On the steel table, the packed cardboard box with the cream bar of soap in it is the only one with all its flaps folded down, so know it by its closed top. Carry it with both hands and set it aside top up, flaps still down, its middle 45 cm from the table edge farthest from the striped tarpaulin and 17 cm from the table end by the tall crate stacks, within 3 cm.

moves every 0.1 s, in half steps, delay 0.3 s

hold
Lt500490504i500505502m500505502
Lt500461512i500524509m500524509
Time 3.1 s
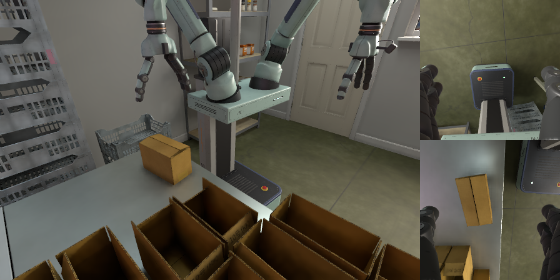C529 R459553435500600500576500565152t500408677i515590678m485590678e449459520 L628558445500600500424500435152t500592677i515409678m485409678e619462530

Lt500421510i500551513m500551513
Lt500392491i500565509m500565509
Lt500396469i500558503m500558503
hold
Lt500468479i500518498m500518498
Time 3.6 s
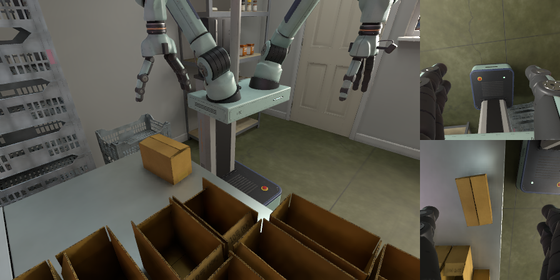C529 R459553435500600500576500565152t500408677i515590678m485590678e449459520 L628558445500600500424500435103t500556688i515430686m485430686e619462530

Lt500475483i500516498m500516498
Lt500476483i500515499m500515499
R500504496500498500500t500504500i500497500m500497500 L496500500499502502500t500478484i500514499m500514499
R500512489498496499500t500507500i500493500m500493500 L489498500496506505500t500480485i500512499m500512498
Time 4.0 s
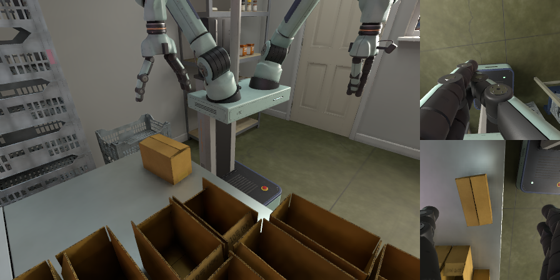C529 R459553435500600500576500565152t500408677i515590678m485590678e449459520 L628558445500600500424500435000t500477675i515471692m485471692e619462530

R500526478497492497500t500510500i500490500m500490500 L477496499492514508500t500478482i500510499m500510499
R503540468497488497500t500510500i500490500m500490500 L463494500486520512500t500478483i500509499m500510499
R502550460495486496500t500509500i500490500m500490500 L452494501482524516500t500477481m500514499
R503556458495486496500t500507500i500496500m500496500 L447494501481528518500t500477481i500511499m500512499
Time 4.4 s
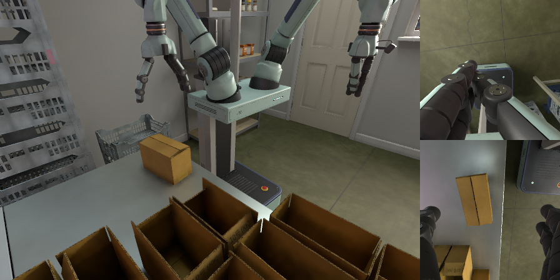C529 R459554434500600500575500566152t500412677i515587679m485587679e449459519 L627558445499600499423498437000t500477675i515470692m485470692e619462530

R501560461495488496500i500497499m500497499 L445496503481528518500t500477480m500510499
R500564465495488496500t500499499i500498499m500498499 L441496501480528517500t500477480
R499566471494490498500t500500499 L438496502478528517500t500477479m500509499
R501568477494492498500t500499500i500499500m500499500 L438496504479528515500t500476478m500509499
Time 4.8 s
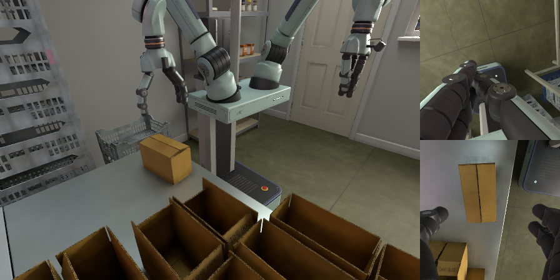C529 R459564426504600498569499573128t500424677i515575679m485575679e449458508 L617557445488599489414484452000t500478675i515470692m485470692e622459537

R503566484496494498500t500505501i500495501m500495501 L443496502479526515500
R501560487496496498500t500501500i500500501m500500501 L448498500481522514500t500478480i500508499
R501546494498498499500i500501500m500501500 L461500501486516512500i500507499m500507499
R499530497 L473500502491512507500t500478479
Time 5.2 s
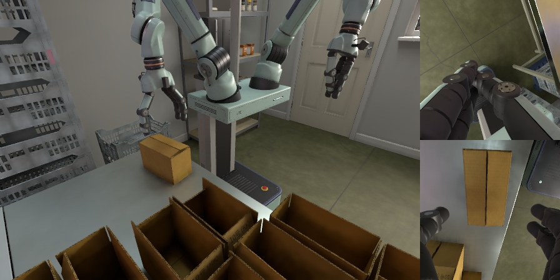C529 R460578420506600496563499577125t500425676i515573678m485573678e452458495 L604556445474594478409468474000t500479675i515471692m485471692e626458543

R498514499 L485500500
R500506500 Lt500475478
L500500500499500502500t500477479
Lt500478479
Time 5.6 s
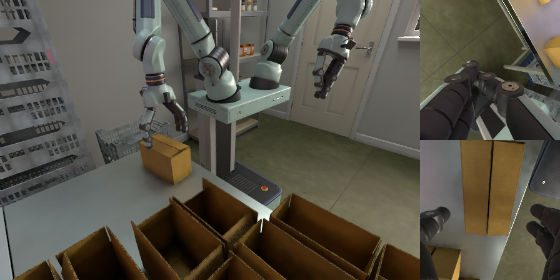C529 R460588418507600495561500579124t500426677i515572678m485572678e455458486 L595556445464589473409460489000t500481675i515473691m485473691e629458545

Lt500477479
Lt500477480
R500498500 L500502500t500476479i500503500
Re496506509 L500506500t500476480m500503500e503508499
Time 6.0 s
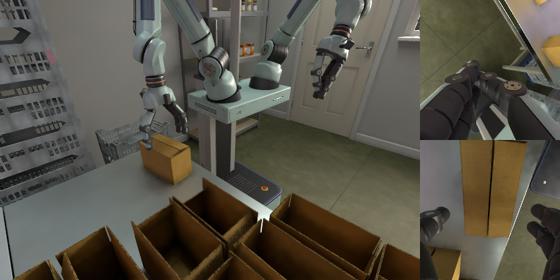C529 R460589418507600495562500579124t500426677i515573678m485573678e454458485 L594556445463588472409459491000t500482674i515475691m485475691e629458545

Re495512513 L500510500t500476479e503514499
Re497516516 L500514500t500477480e502518501
Re499518517 L500518500t500477480e500520500
Re496522520 L502524501t500478481e500524500
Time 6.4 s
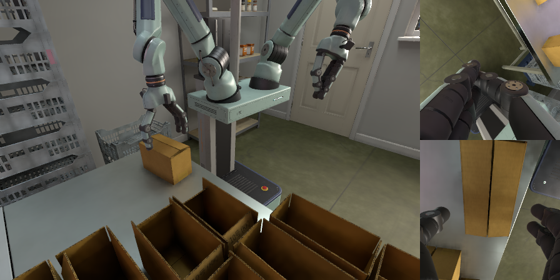C529 R460589418507600495562500579124t500426677i515573678m485573678e454458486 L594557445463588472409459490000t500482674i515475691m485475691e629459545

Re494526524 L500528500t500477481e500526500
Re492530525 L499530502t500478481e500530500
Re491536527 L499534502t500478481e500534500
Re490540528 L500536500e500538500
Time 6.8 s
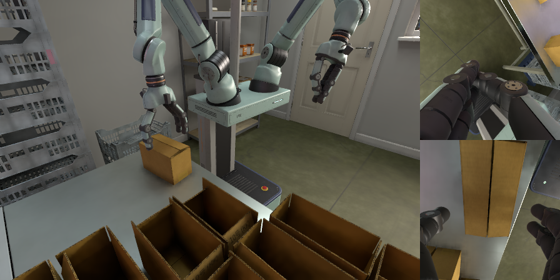C529 R460589418507600495562500579124t500426677i515573678m485573678e454462489 L594561445463588472409459490000t500481673i515474692m485474692e630463545

Re490542528 L500538500t500478481e500540500
R500498500e493542527 L500540500e500542500
Re493544527 L502544501e500542500
Re492546523 L502546501e501544498
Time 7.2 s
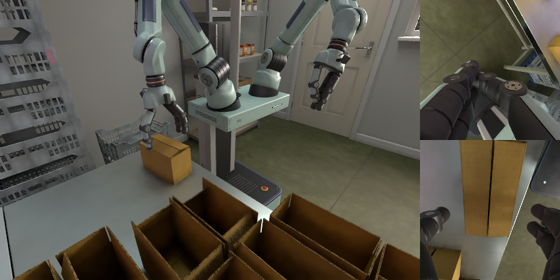C529 R460589418507600495562500579124t500426677i515573678m485573678e452470495 L594568445463588472409459490000t500480673i515473692m485473692e630470545

Re493544521 L500544500e501544498
Re496544520 L500546500e501544498
Re497544518 L500546500e501544498
Re497544516 L500546500e501544498
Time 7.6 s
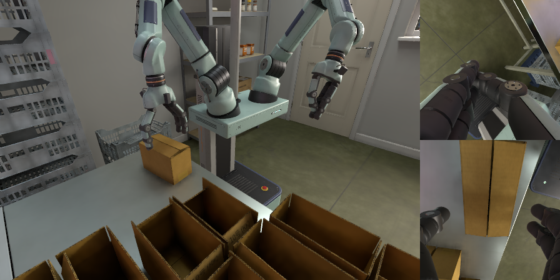C529 R460589418507600495562500579124t500426677i515573678m485573678e450479501 L594577445463588472409459490000t500480673i515473692m485473692e630479545

Re498544514 L500544500e500542500
Re498544514 L500544500e498542499
Re499544513 L500542500e500542500
Re500542511 L500540500t500478482e500542500
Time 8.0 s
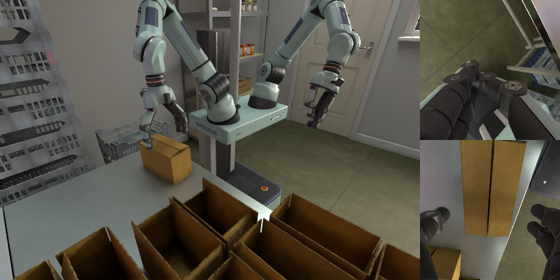C529 R460589418507600495562500579124t500426677i515573678m485573678e449488505 L594587445463588472409459491000t500480673i515473692m485473692e630489545

R500502500e502542510 L500538500t500478481e499542502
Re502542510 L500534500t500478482e498542504
Re501538507 L500530500t500478481e498538504
Re502530505 L500526500e499530502
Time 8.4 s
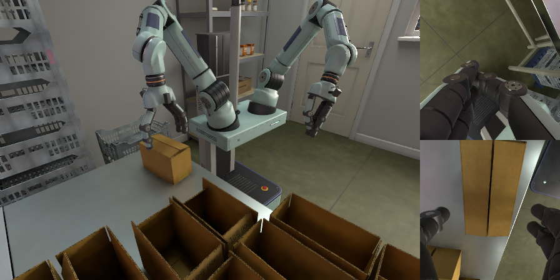C529 R460589418507600495562500579124t500426677i515573678m485573678e448497508 L594596445463588472409459490000t500480673i515473692m485473692e630498545

Re501524503 L500524500e500524500
Re501518503 L502522501e500520500
R500502500 L500518500e500516500
L500512500t500478482e500512500
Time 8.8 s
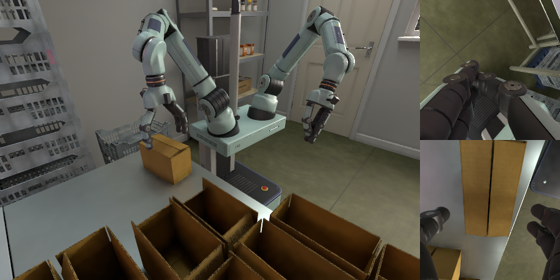C529 R460589418507600495562500579124t500426677i515573678m485573678e449505509 L594603445463588472409459490000t500480673i515473692m485473692e630505545

R500502500 L500508500t500478481
Lt500478482
Lt500478481
Lt500479482
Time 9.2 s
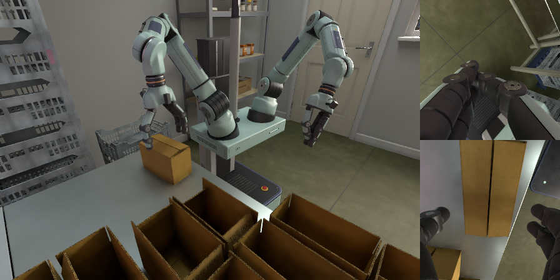C529 R460589418507600495562500579124t500426677i515573678m485573678e449509510 L594606445463588472409459490000t500480673i515473692m485473692e630509545

Lt500478481
Lt500479482
Rt500501500 Lt500478481
R500508500t500504500i500496500m500496500 L497500501499502502500t500479482
R499520502t500505500i500495500m500495500 L493500501497504501500t500478481
R499542502i500495500m500495500 L485500500494506504500t500479482
R499564502498500499500t500503500i500495500m500495500 L475498498491510505500t500478481
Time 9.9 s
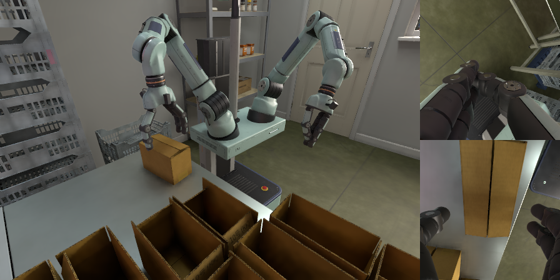C529 R460589418507600495562500579124t500426677i515573678m485573678e449509509 L594607445463588472409459491000t500480673i515473692m485473692e630509545

R499576502i500495500m500495500 L470500500491514507500t500479482
R499572502t500502500i500495500m500495500 L465500500488514508500t500478481
R500556500t500503500i500495500m500495500 L465500500487514510500t500479482
R502538501t500504500i500495500m500495500 L462502501488514508500t500478481
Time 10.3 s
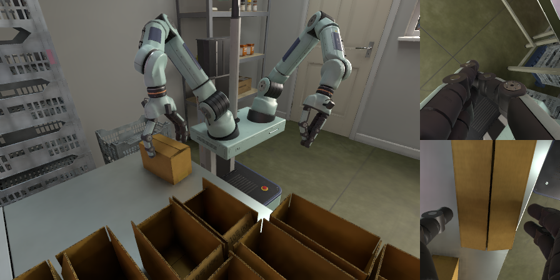C529 R459600418507600495562500579113t500431676i515567678m485567678e449509508 L590607445458586470410456498000t500480673i515473692m485473692e631510546

R502520501t500504500i500495500m500495500 L462502501488514508500t500479482
Rt500504500i500495500m500495500 L461502501486514507500t500478481
R500500500t500504500i500495500m500495500 L461502501485514509500t500479482
Rt500504500i500495500m500495500 L461502501485514509500t500478481
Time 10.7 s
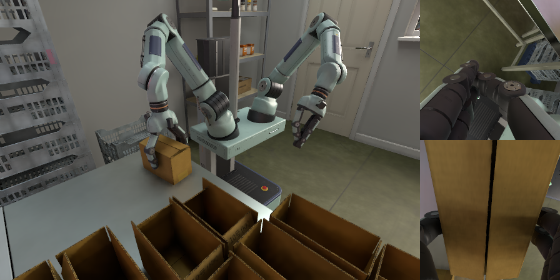C529 R460610418507600495562500579104t500434676i515561678m485561678e449509505 L582607445451581468413452511000t500480673i515473692m485473692e634511545

Rt500504500i500495500m500495500 L461502501486514507500t500479482
Rt500504500i500495500m500495500 L461502501486514507500t500478481
Rt500500501i500499500m500499500 L461502501486514507500t500479482
Rt500505500i500497500m500497500 L461504499485512509500t500478481
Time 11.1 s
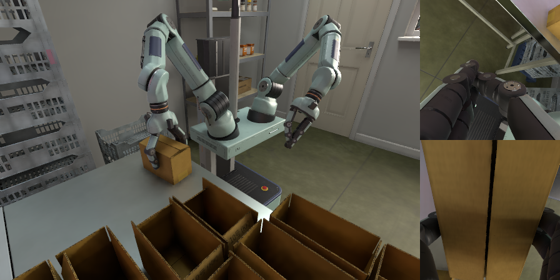C529 R460611418507600494562500579094t500439676i515555678m485555678e449509505 L574607445443574465418449525000t500480673i515473692m485473692e638514544

Rt500510500i500494500m500494500 L460504498483512508500t500479482
R500502500t500513500i500491500m500492500 L459504500484512506500t500478481
R498502499500504500500t500511500m500491500 L459504500484512506500t500479482
R498502499500512500500t500512500i500489500m500489500 L460504498486512507500t500478481
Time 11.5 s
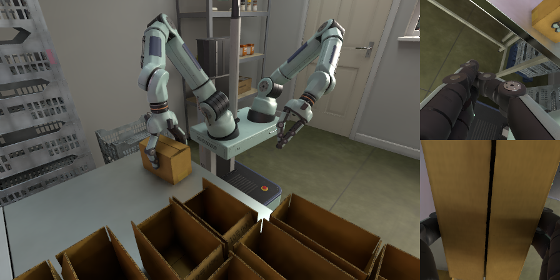C529 R460611418507600494562500579092t500439677i515554678m485554678e449509505 L565607445436568464424448538000t500480673i515473692m485473692e643519542

R499502497500522500500 L458506497485512509500t500479482
R497502497500532500500 L458506497483512508500t500478481
R497502497500538500500 L458506497483512508500t500479482
R497502497500540500500 L458504497484510506500t500478481
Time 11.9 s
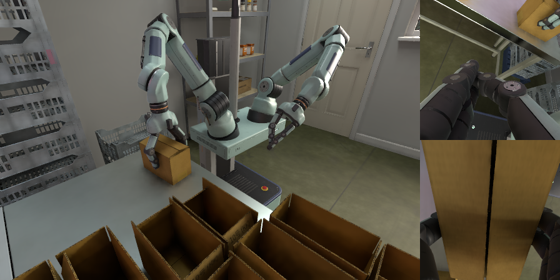C529 R459611418507600494566500575089t500441677i515553678m485553678e449509505 L556608444430561463430449550000t500480673i515473692m485473692e648525537

R495502496500540500500 L457506499482510506500t500479482
R494502498500538500500 L454506500482510506500t500478481
R494502498500538500500 L454506500482510507500t500479482
R496502498500540500500 L454506500482508507500t500478481
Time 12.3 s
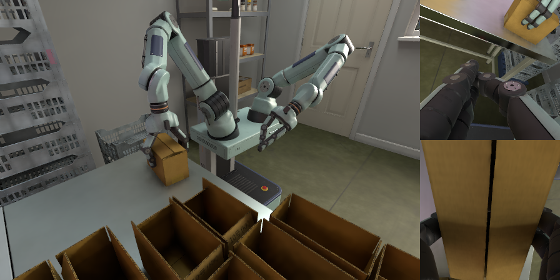C529 R459611417505600492583500556089t500441677i515553678m485553678e452507504 L547609444424553462437453561000t500480673i515473692m485473692e653534531

R494502498500540500500 L456506501482508507500t500479482
R494502498500538500500 L454506502482508506500t500478481
R494502498500538500500 L451506503482508506500t500479482
R494502499500540500500 L450508505482506506500t500478481
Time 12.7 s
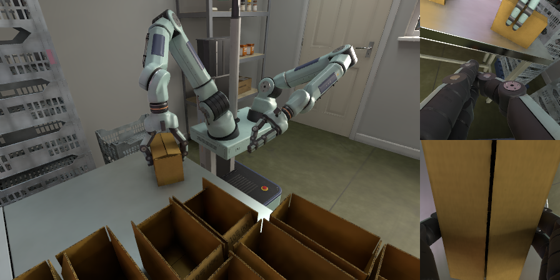C529 R458611417503600491595500531089t500441677i515553678m485553678e455506504 L537610444419544461443459571000t500480673i515473692m485473692e656545524

R496502500500540500500 L452506506482506507500t500479482
R496502500500540500500 L452506506480506507500t500478481
R496502500500538500500 L452508506481504505500t500479482
R494502499500538500500 L449506507481504505500t500478481
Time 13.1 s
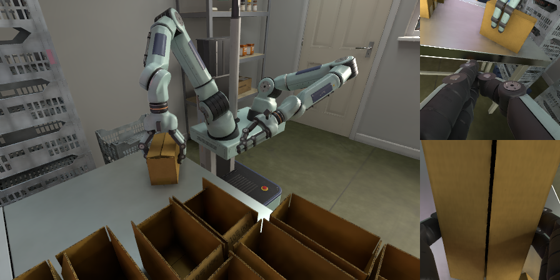C529 R456611416500600491600500504089t500441677i515553678m485553678e457504503 L527611444415536460449467579000t500480673i515473692m485473692e657556517

R494502499500538500500 L447506508481504505500t500479482
R496502500500540500500 L447506508481504505500t500478481
R495502502500540500500 L444506509481502505500t500479482
R494502504502540501500 L444506509481502505500t500478481
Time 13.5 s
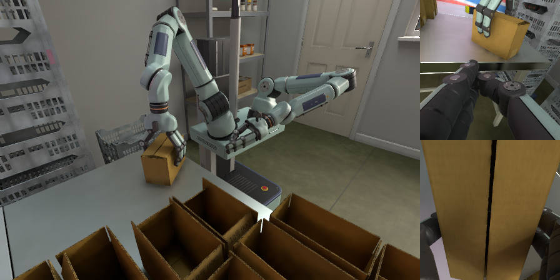C529 R455611416498600491597500477089t500441677i515553678m485553678e460503503 L516612446413527459453477585000t500480673i515473692m485473692e655568509

R495502502500538500500 L444506509481502505500t500479482
R495502502500538500500 L442506508481502505500t500478481
R494502504500538500500 L443506506481500503500t500479482e454536465
R494502504500540500500 L445506503484500502500t500478481
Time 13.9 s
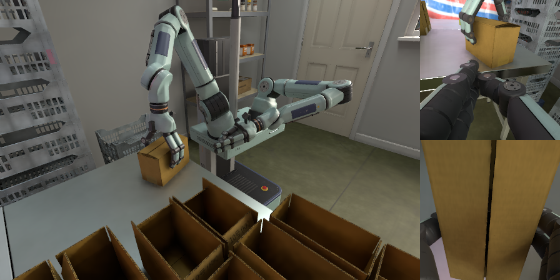C529 R454611416495600492587500451089t500441677i515553678m485553678e462502501 L504613447411518458455487589000t500480673i515473692m485473692e650579502

R496502505500540500500 L450506500488500502500t500479482
R497502503500540500500 L458504497492500503500t500478481
R497502503500534500500 L472504495t500479482
R497502503500526500500 L483502495497500501500t500478481
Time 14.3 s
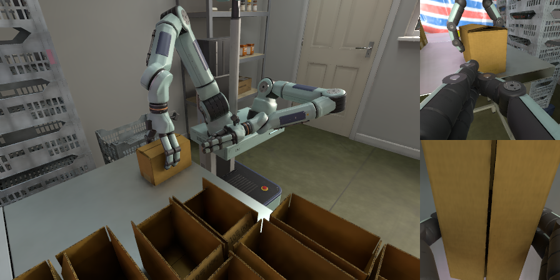C529 R453611417493600493571500429089t500441677i515553678m485553678e464502501 L492614448411511457456498590000t500480673i515473692m485473692e641587494

R498502504500516500500 L493500497t500479482
Lt500478481
Lt500479482
Lt500478481
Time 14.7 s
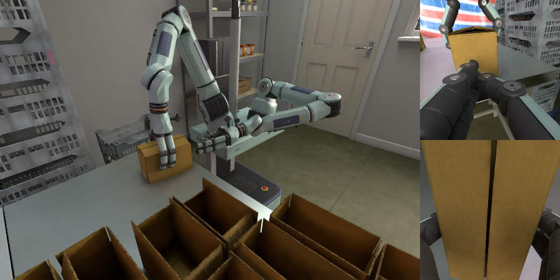C529 R452611418492600495554500416089t500441677i515553678m485553678e466502500 L487615447410508456456500590000t500480673i515473692m485473692e635591491

Lt500479482
L496498498t500478481
L480498491t500479482
L466500483500498500500t500478481
L460500481t500479482
R500502500 L465500481t500478481
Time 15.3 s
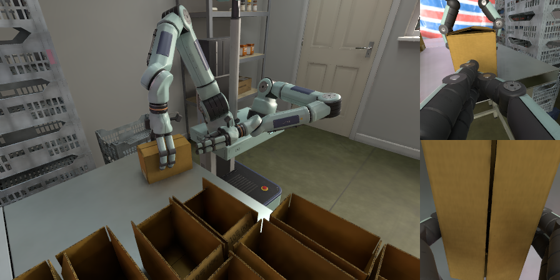C529 R452611418492600495553500415089t500441677i515553678m485553678e466502500 L486615447410508456456500590000t500480673i515472692m485473692e635591491

L474500485t500479482
R500500500 L482498490t500478481
R504490502 L489488495t500479482i500507499
R504474502 L491472496t500478481i500509499
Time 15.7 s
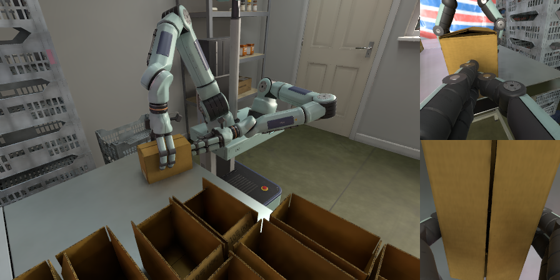C529 R452611418492600495553500415089t500441677i515553678m485553678e466502500 L479615443411508456456500590000t500480673i515472692m485473692e627591487

R500450500 L488450493t500479482i500511499
R495434496501500498500 L483434488t500478481i500513498
R491438492 L478438486t500479481i500515498
R489452489 L476452485i500516498
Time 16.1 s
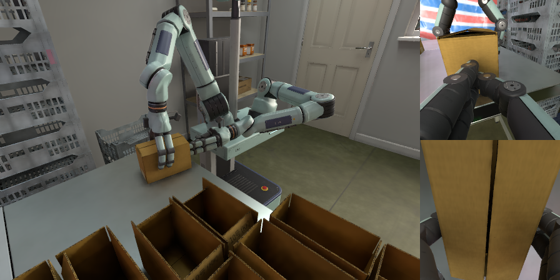C529 R451608417492600495552500415089t500441677i515553678m485553678e466502501 L477612442411508455455500589000t500480673i515473692m485473692e625589486

R496474494 L482474490i500517497
R504490500 L489490495501502498500t500479480i500520496
L494498499t500479481i500521496
Lt500479480i500521496
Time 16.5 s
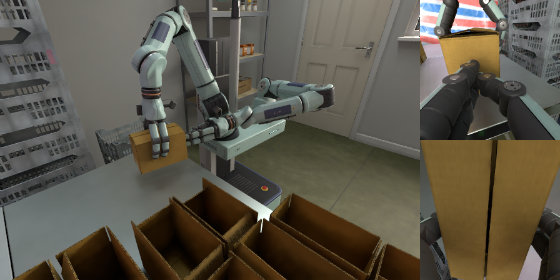C529 R448597415492600495552500415089t500441677i515553678m485553678e465502503 L474601440411508455454500589000t500480673i515474692m485473692e622578487

R508498501 Lt500479481i500523496
R498496495 L487498495i500524495
R485492485 L476494485t500479481i500527494
R461488468 L452490471501502498500t500478480i500515498
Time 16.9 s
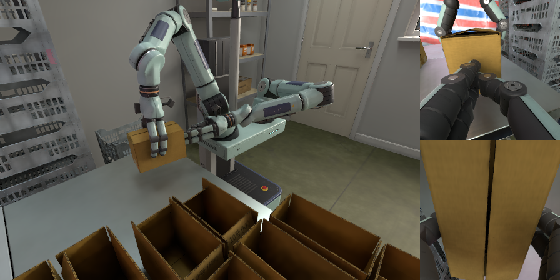C529 R447596415492600495553500415089t500440677i515552678m485552679e465502503 L474599439412508454454500589000t500480672i515476691m485473692e621576487

R439484450500498500500 L427486456501500498500t500479481i500506499
R424486439500496500500 L411488445501498498500t500478480i500504499
R419490435500496500500 L406490440500496500500t500479481
R418494437500494500500 L408494441500494500500t500478480
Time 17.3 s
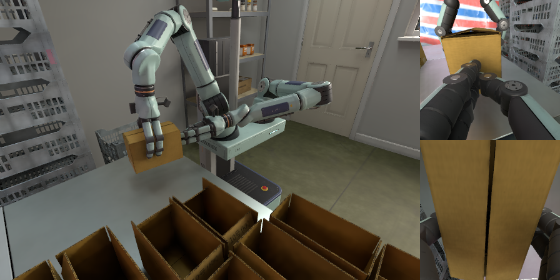C529 R443594412492600495553500415089t500440677i515552678m485552679e466502499 L470598436411508454454500589000t500480673i515476691m485473692e617575485

R420496438500494500500 L407498443500494500500t500479481
R421500440499492502500 L409502444500494500500t500478480
R422504438499492502500 L411508445501494498500t500478481
R423508441499492502500 L412512445501494498500
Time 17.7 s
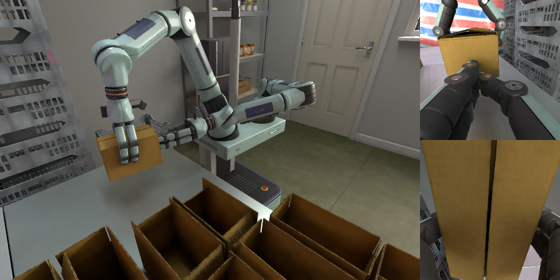C529 R426592398493600495555500417089t500440677i515552678m485552679e472504479 L452596424413508452451500587000t500481673i515474691m485473692e596574482

R427514443499494502500 L414516446500494500500
R431520447500494500500 L419520450500494500500
R440526453498494499500 L427524456500494500500
R446530458498494499500 L434530461500496500500
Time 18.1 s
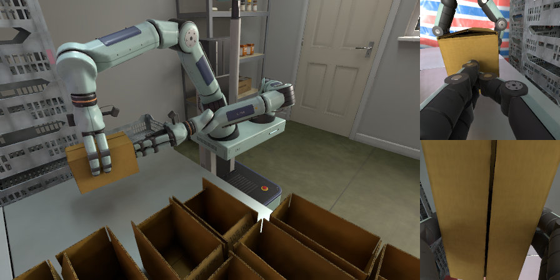C529 R409593386493600495559500420089t500440677i515553678m485552679e474514454 L433597413415509448448500585000t500481673i515474691m485473692e574577482

R457534464 L444538468500496500500
R465540470499496502500 L453544471
R474544478 L467548480501498498500
R486544487 L479548487i500508499
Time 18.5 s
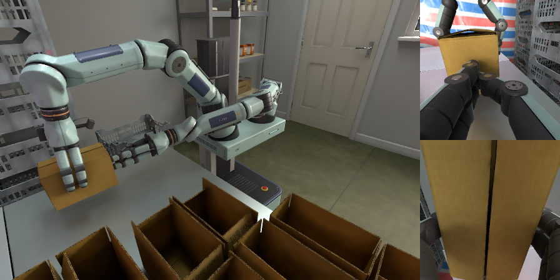C529 R396598375493600495562500422089t500440677i515553678m485552679e465530440 L419602403417508444444500583000t500481673i515474691m485473692e553585486

R494536493 L488538493
R501524498 L495528496t500477481i500507499
R504510500 L499514497t500478482
Lt500477481
